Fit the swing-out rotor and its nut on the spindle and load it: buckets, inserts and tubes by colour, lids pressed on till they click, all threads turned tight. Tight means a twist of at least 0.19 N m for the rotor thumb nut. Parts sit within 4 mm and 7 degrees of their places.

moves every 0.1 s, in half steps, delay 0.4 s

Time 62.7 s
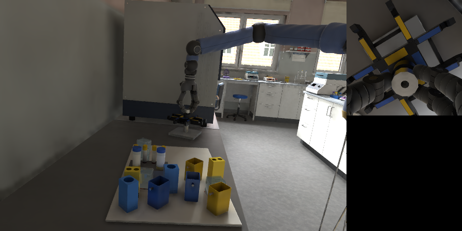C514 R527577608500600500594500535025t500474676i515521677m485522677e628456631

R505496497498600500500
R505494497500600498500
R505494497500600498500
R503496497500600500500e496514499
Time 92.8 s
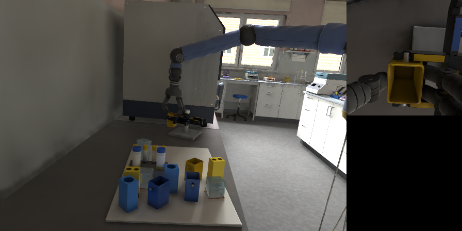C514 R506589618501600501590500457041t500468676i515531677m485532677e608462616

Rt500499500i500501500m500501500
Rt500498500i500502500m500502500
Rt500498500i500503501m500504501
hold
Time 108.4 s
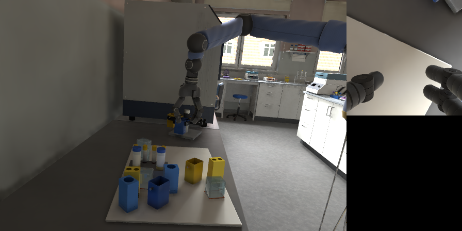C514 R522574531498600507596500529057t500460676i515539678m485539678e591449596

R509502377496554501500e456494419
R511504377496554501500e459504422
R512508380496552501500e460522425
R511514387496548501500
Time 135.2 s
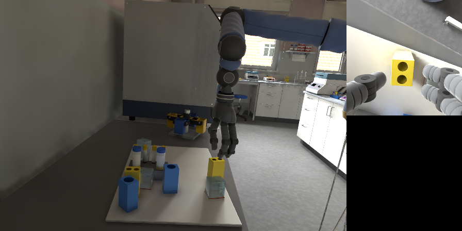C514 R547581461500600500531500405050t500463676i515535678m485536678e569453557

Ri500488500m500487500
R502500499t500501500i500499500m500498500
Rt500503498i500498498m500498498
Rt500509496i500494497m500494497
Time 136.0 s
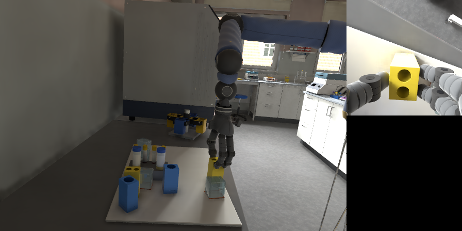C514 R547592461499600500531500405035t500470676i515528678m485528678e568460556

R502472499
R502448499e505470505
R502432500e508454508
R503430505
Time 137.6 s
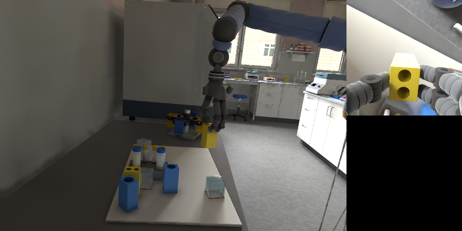C514 R540564488499600500544500410033t500472676i515527677m485527678e584440582

R471490621502482500500e548502559
R469490622502482500500e545500552
R469492622502480500500e542504547
R469494622502480500500e539506542
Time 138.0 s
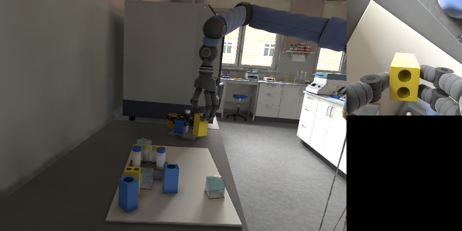C514 R533560513500600500555500417033t500472676i515527677m485527678e595439598

R471496621502482500500e533508535
R469494622501482502500e531508532
R468496624501482502500e528506527
R469496622502482500500
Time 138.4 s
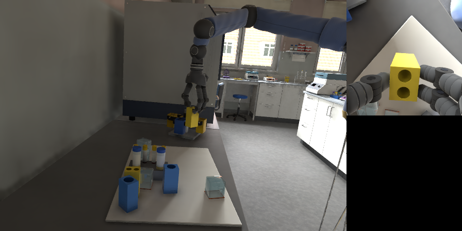C514 R526559541500600499567499426033t500472676i515527677m485527678e605439609

R469496620504482501500
R469494622503480503500
R469494622501480502500e505504505
R469494622502482500500e497502497
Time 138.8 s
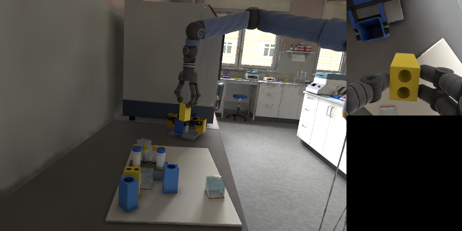C514 R519559568500600499576499435033t500472676i515527677m485527678e612440615

R470496618502482500500e486506490
R471500610504482501500e480512487
R478504585503486503500e477516486
R485508552503492503500e481524491
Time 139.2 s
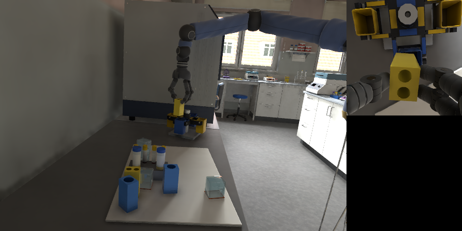C514 R512559595500600499585499447033t500472676i515527677m485527678e614440617

R496504524
hold
hold
R501496494
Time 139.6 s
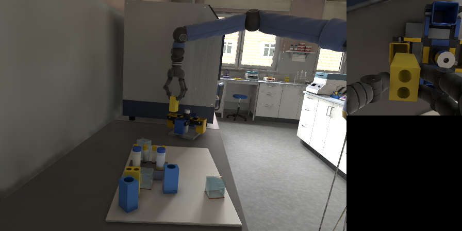C514 R506560615500600499590499457033t500472676i515527677m485527678e612442616

R501496496500500500500
hold
R503498497
R505502495
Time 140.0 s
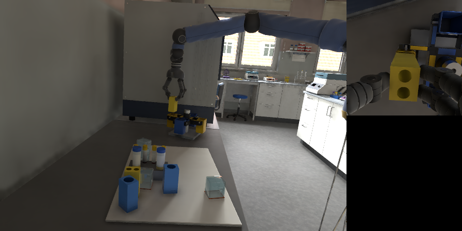C514 R506561619500600500591501458033t500472676i515527677m485527678e612443617

R508504494
R507506496498500500500
R505506495
R503508497
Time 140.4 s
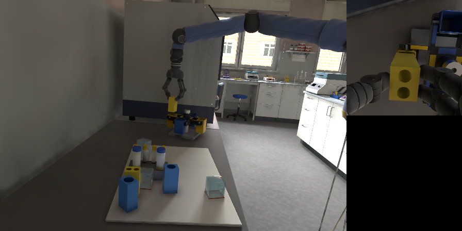C514 R505562618500600500591500458033t500472676i515527677m485527678e612443617

R503508497
R502506499
R502504499
R503504497
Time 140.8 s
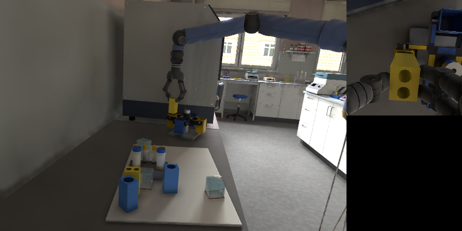C514 R506564618500600499591500458033t500472676i515527677m485527678e612445617

R503504497
hold
hold
hold
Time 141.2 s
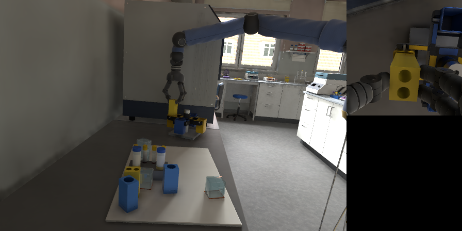C514 R506566618500600499591500458033t500472676i515527677m485527678e612446617

hold
hold
hold
hold
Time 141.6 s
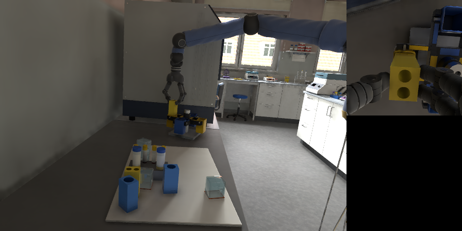C514 R506567618500600499591500458033t500472676i515527677m485527678e612446617

R505516497e490528498
R505540497502502500500e491548502
R504558499
R503560497
R503548497
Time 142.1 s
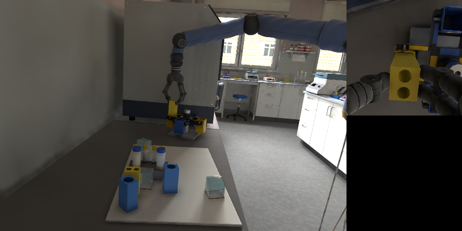C514 R506567618500600499591500458033t500472676i515527677m485527678e612446617

R503530497
R503512497e493524496
R505500497e493520496
hold
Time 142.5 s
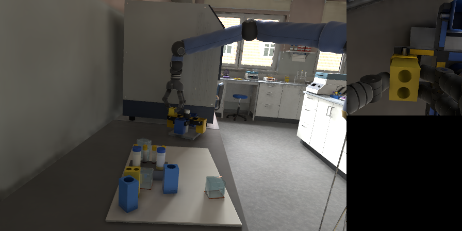C514 R506581618500600500590500457033t500472676i515527677m485527678e610456617

hold
Rt500510497i500493498m500493498
R503494497t500503499i500498499m500497499
Rt500499500i500501500m500501500
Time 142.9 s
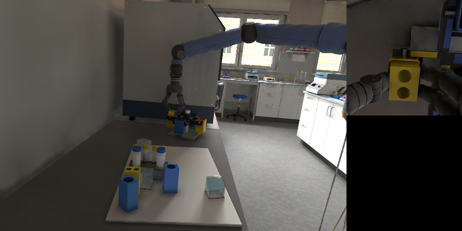C514 R506584618500600500590500457033t500471676i515527677m485527678e610458618

Rt500498500i500502500m500502500
Rt500498500i500503500m500503500
hold
R503492497
R504478493
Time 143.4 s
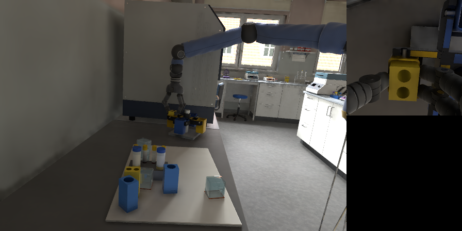C514 R507583617500600500590500457037t500469676i515528677m485528678e610458618

R502462484500502500500
R502454466500506500500
R502454447500508500500t500497500i500503500m500504500
R503460429500510500500t500496500i500504500m500505500
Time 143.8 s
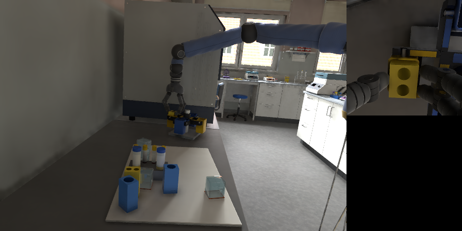C514 R507583617500600500590500457040t500468676i515531677m485530678e610458618

R503468410500514500500
R501476391498518500500e477492478
R500482379499520498500t500499501i500502501
R500488370500520498500
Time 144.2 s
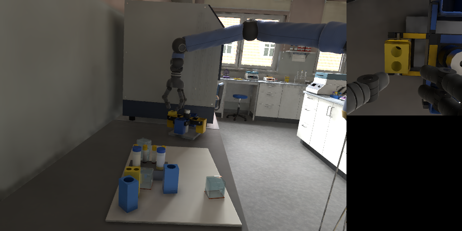C514 R506574609499600500588501453043t500466676i515532677m485532678e611454618

R501492369500520500500
R500496370498520500500e458502459
R502496371498520500500
R500496370498520500500
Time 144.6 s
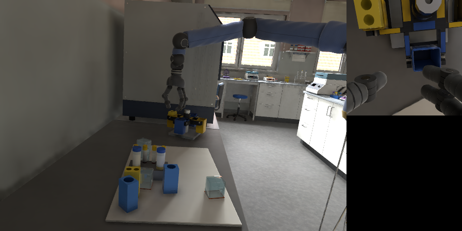C514 R506570582500600501580501440049t500463677i515536678m485535678e606452613

R502498373498520500500e450488441
R500496372498520500500e450478434
R500494370500520500500e448492432
R502498371498520500500e450510434
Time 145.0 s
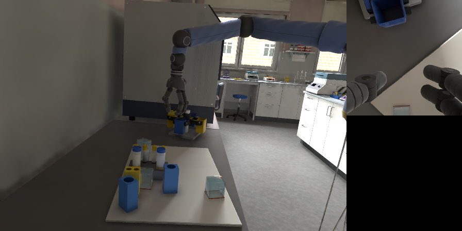C514 R506570555499600501570501429050t500463677i515536678m485535678e597452604

R502498371498520500500e452512433
R502498373498520500500e452512427
R502498373500520500500e453490415
R502500373500520500500e454486409
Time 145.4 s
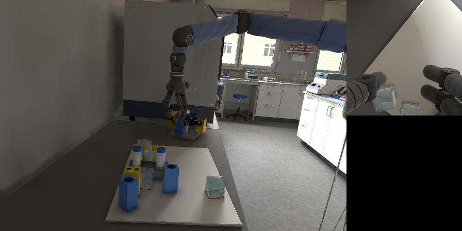C514 R505570530500600501560501420050t500463677i515536678m485535678e589448593

R500498370500520500500e456500409
R502502373498518500500e459518414
R500504372498520500500e461526413
R502508373500520500500e463526405
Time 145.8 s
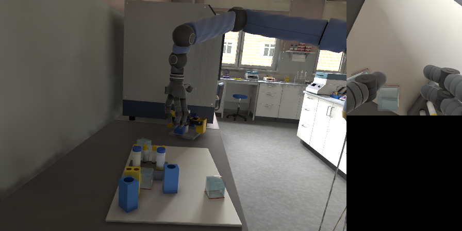C514 R505570503500600501547501412050t500463677i515536678m485535678e579448577

R500508372500520502500e468524404
R502512379500518502500e471526405
R500514387500518502500e475528406
R501520402498516500500e483508409
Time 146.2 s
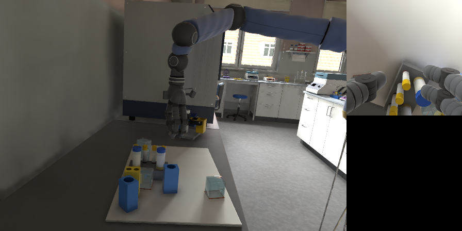C514 R504571472501600500531500405050t500463677i515536678m485535678e568450552

R503526418498512500500e487504417
R501526445500508502500
R502526467500504502500
R503516488
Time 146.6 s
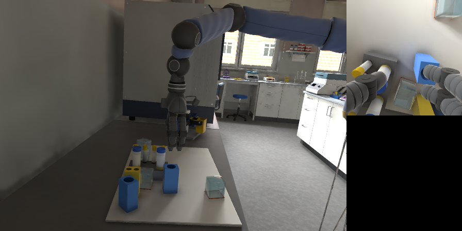C514 R504576448501600500518500402050t500463677i515536678m485535678e563453531

R503502497
hold
R503496497
R503500497
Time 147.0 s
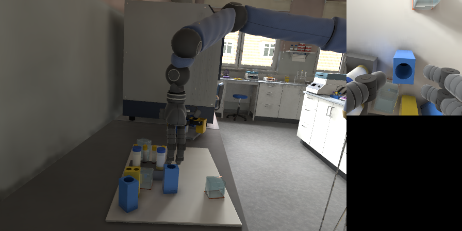C514 R504581440500600500514500401050t500463677i515536678m485535678e562456523

R502520499
R502540500
R502550499
R500544498t500505500i500495500m500496500
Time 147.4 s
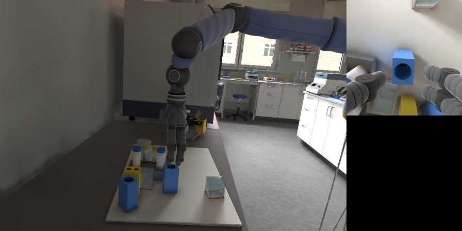C514 R504581440500600500514500401050t500463677i515536678m485535678e562456524

R502526499t500513500i500488500m500489500
R504510499i500488500m500489501
Rt500501500i500498500m500494501
R502498499t500504498i500498499m500499499
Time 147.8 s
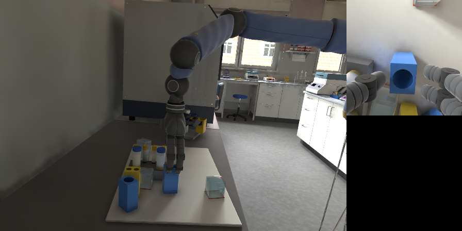C514 R504590440500600500514500401049t500464677i515536678m485535678e561461523

R502500499t500510496i500494497m500495497
Rt500517494i500490496m500492496
Rt500515495i500490497m500491497
Rt500515495i500489497m500489497
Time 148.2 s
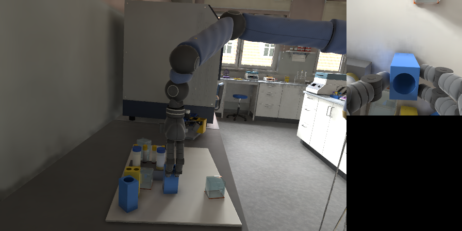C514 R504592440500600500514500401036t500470678i515529679m485528679e561463523

R502492499
R502472499e501482496
R502446499
R502420500
R503404505
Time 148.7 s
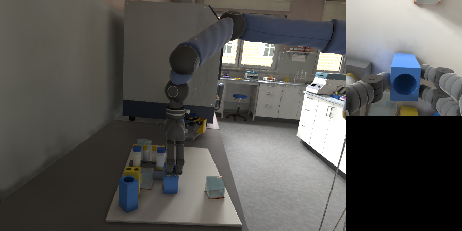C514 R504593440500600500514500401033t500473676i515528678m485528677e561464523

R504406509
R506418520500502500500
R505430532500504500500e508462525
R506438543502506499500e514446526
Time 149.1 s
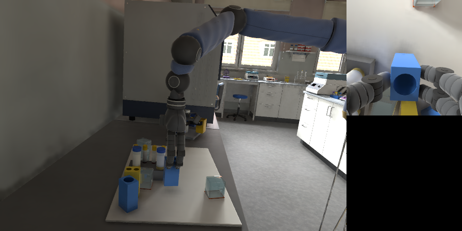C514 R504580441500600500514500401033t500473676i515528678m485528677e562454525

R508448553502508499500e519440533
R508456562500508500500e518454543
R509468572500508498500
R509476584500510498500
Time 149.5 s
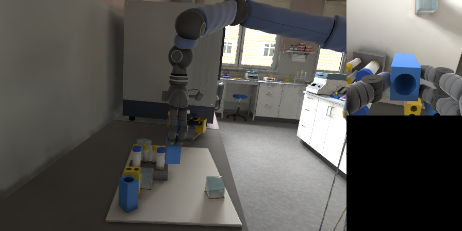C514 R504564446499600500512500401033t500473676i515528678m485528677e565442532

R510484597500512500500
R513490610500514500500e528498589
R515494619500514500500e532500590
R514496621500514498500e536504591
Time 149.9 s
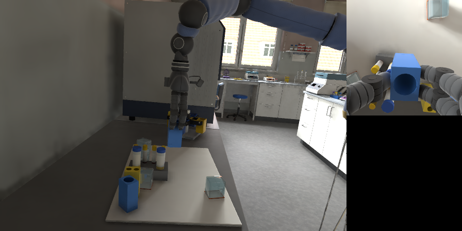C514 R505556459500600500507500400033t500473676i515528678m485528677e569435541

R515496625500516498500e538506589
R513496625502516500500e541510588
R514496623502514500500e543510584
R514498623500514500500e545510579
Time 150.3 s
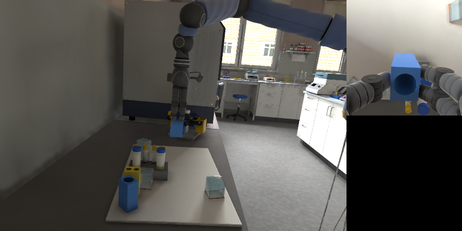C514 R507554482499600500497500400033t500473676i515528678m485528677e575434561

R514496623500516500500e548508575
R513498625502516499500e549510571
R511496624502514500500e548514567
R512498622502514500500e550514566
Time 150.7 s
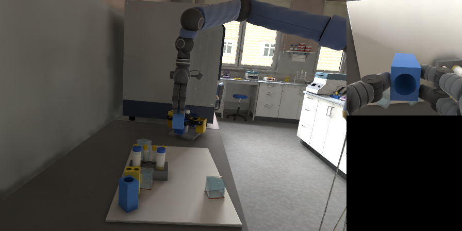C514 R510554509500600500486500401033t500473676i515528678m485528677e585435582

R514502623500516500500e551514562
R514504623500516500500e550516557
R514504623502514500500e546518550
R512506620502514499500e543520545
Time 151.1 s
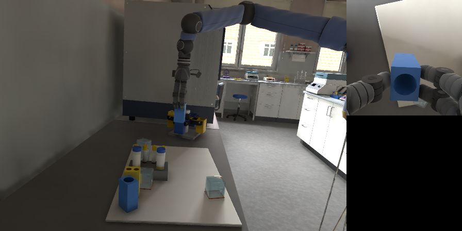C514 R512555537500600500475500403033t500473676i515528678m485528677e597436599

R512510606502512499500e536520538
R510514589502512500500e524518526
R508518560502508500500
R506518536502504500500
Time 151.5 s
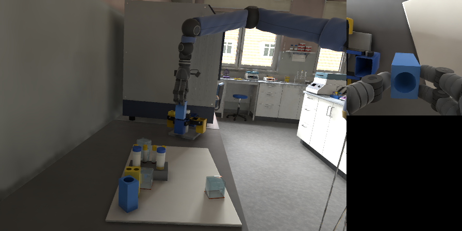C514 R515556567500600499463499407033t500473676i515528678m485528677e611440615

R505510515502502500500
hold
hold
R503496497
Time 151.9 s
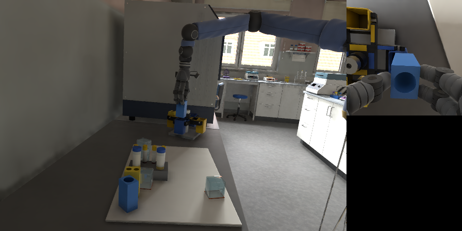C514 R517561585500600499457500410033t500473676i515528678m485528677e616443619

R502500499
R504504501498498501500
R504506501
R504506501
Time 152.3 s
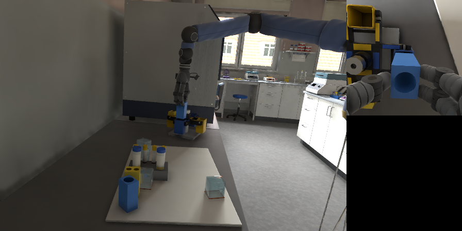C514 R517562586500600500456500410033t500473676i515528678m485528677e616443620

R502504499
R503504497
R503506497
R503506497
